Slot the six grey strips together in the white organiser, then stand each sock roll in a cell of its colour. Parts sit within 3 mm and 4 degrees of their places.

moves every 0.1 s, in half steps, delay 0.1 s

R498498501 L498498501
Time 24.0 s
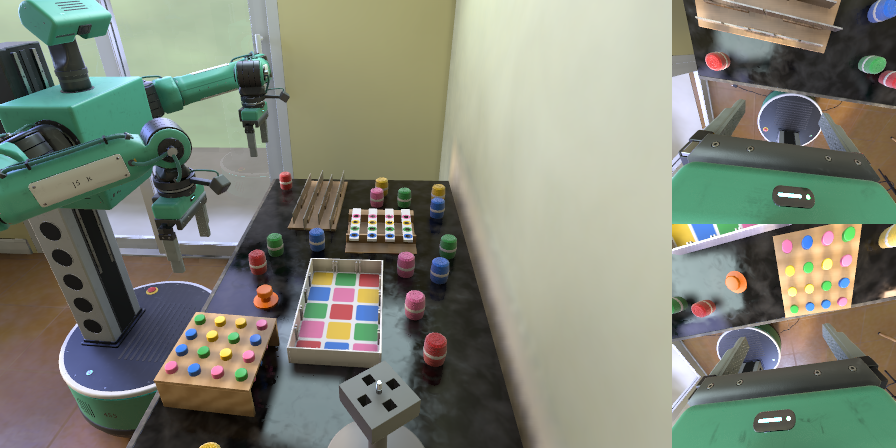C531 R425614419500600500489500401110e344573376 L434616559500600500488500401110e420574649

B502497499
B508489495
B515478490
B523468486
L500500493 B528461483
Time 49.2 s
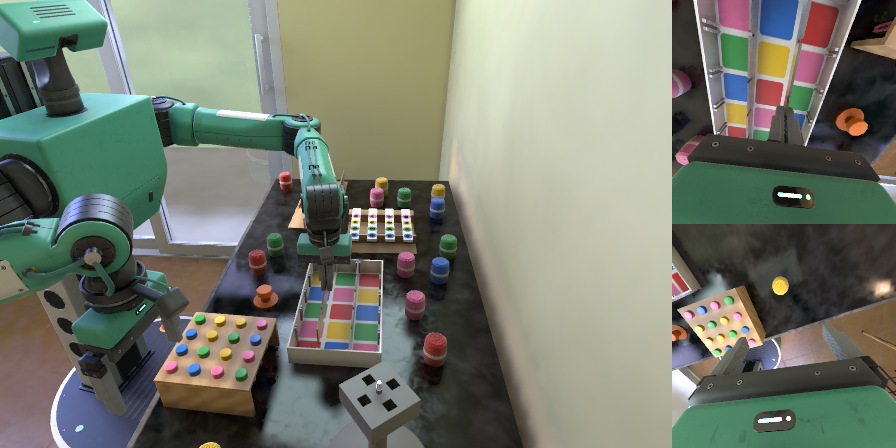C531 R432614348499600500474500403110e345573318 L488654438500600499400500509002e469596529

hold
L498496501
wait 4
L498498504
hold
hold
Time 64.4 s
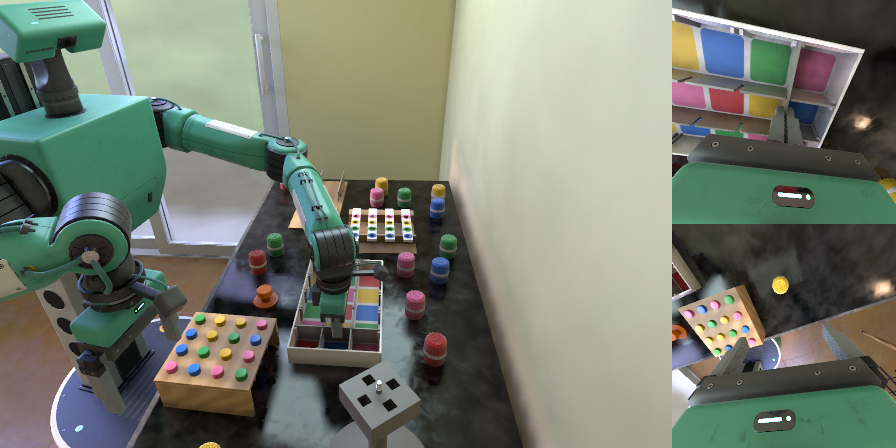C531 R431614349500600500474500403110e345573318 L494666416501600500490500400002e462602502

L498520504
L498506504500498500521
L498502504
hold
L497492502
L497490502
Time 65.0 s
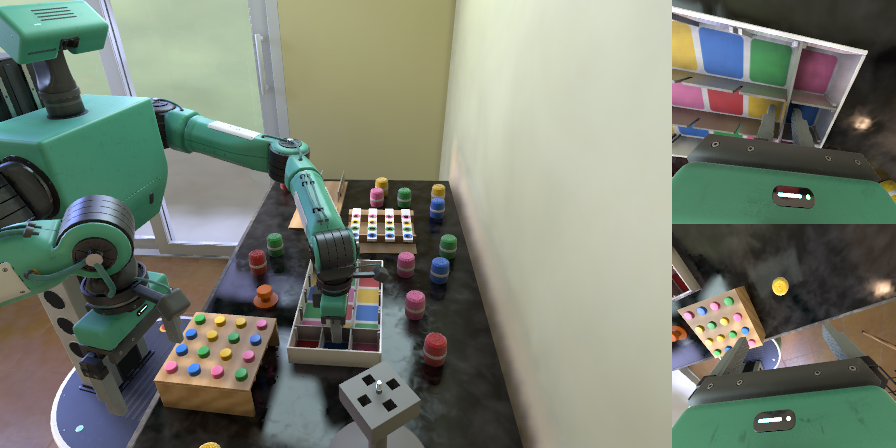C531 R432615348499600500474500403110e345573318 L494667416501600500491500400023e463602503

L498470501
L499444506
L495428521e513462518
L493426537500504500500e517462537
L489448560501518502500e519476558
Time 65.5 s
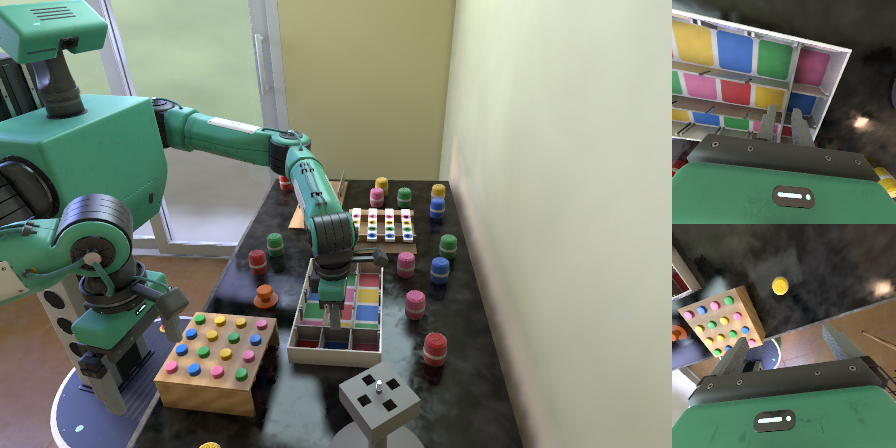C531 R432614348499600500474500403110e345573318 L494659416501600500491500400023e464597505

L487474578501532502500e521490576
L485494595501538502500e519500595
L481498607500540500500e516504607
L479500614500540500500e509504612
L480500616501538502500e502502612
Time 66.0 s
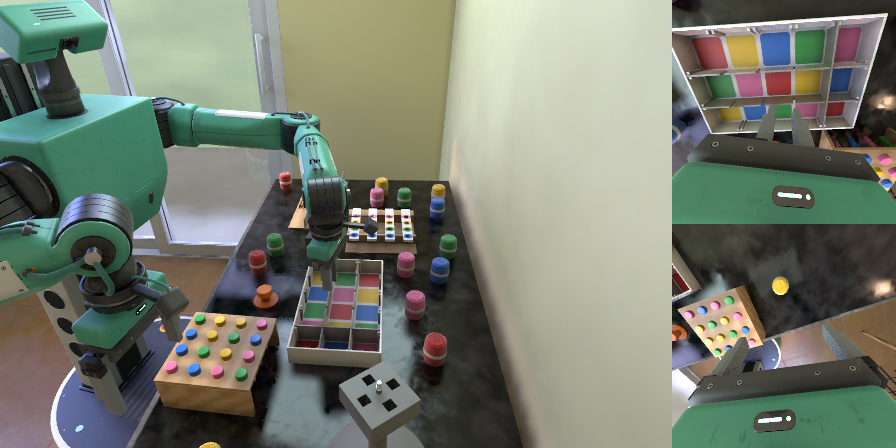C531 R432614348499600500474500403110e345573318 L490649439501600500464500407023e469593529

L482500612501538502500e496498607
L482500612501538502500
L480500613501538502500
L480500613501538502500
L479502611501538502500
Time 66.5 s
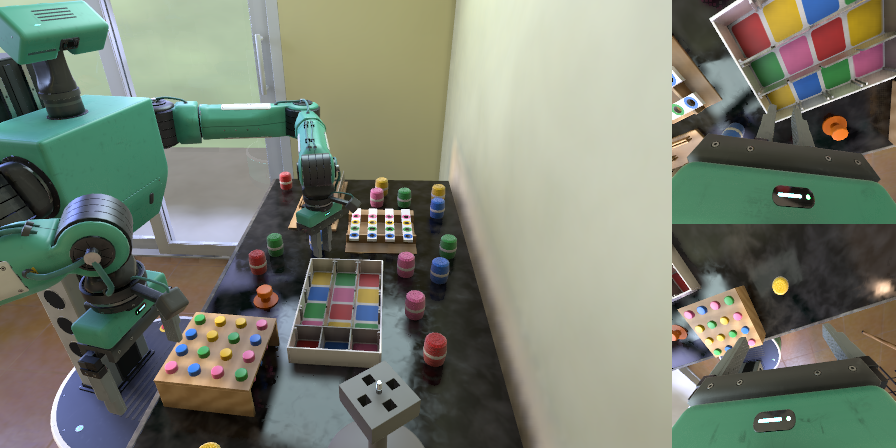C531 R432614348499600500474500403110e345573318 L484649470501600500433500426023e467593560

L482500612501538502500e462494604
L482500612501538502500e457492598
L480500613500538500500e448494602
L479502611500536500500e441500597
L482498612501536502500e436492593
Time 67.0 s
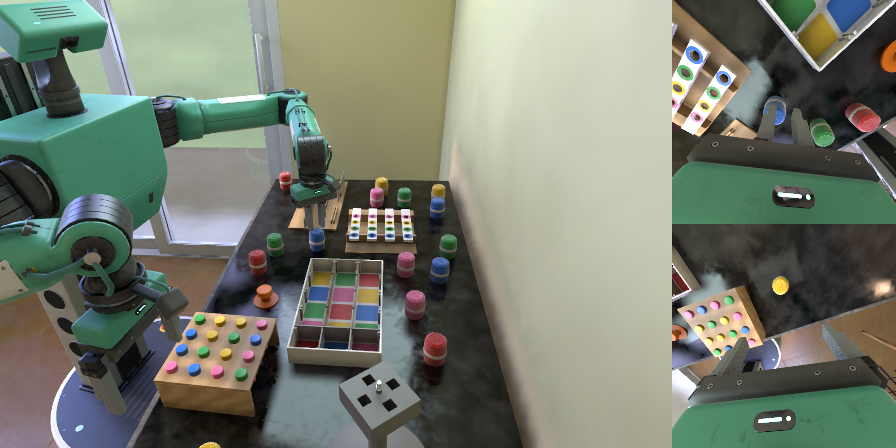C531 R432615348499600500474500403110e345573318 L478649500501600500411500455023e455592589

L481500610501536502500
L481500610500538500500
L482498612500538500500
L481500607500538500500
L483502589500536500500
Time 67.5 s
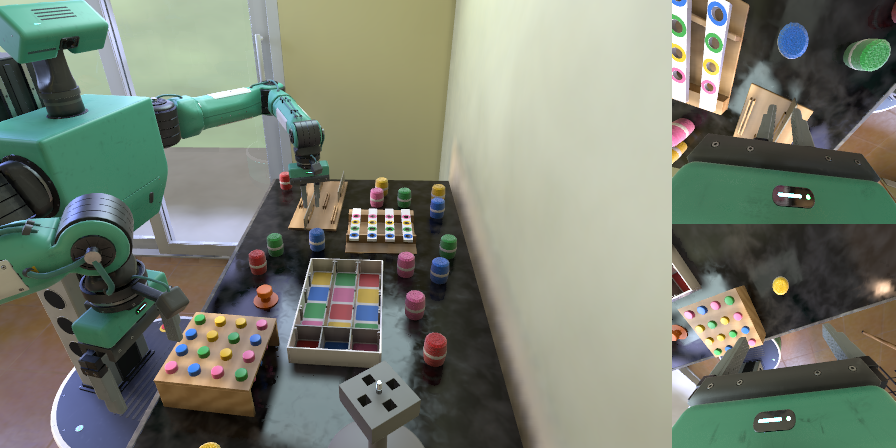C531 R432614348499600500474500403110e345573318 L473649527501600500401500485023e434590614

L487504571500534500500
L491514553503522500500
L494526539
L495534524500500500500
L498534511
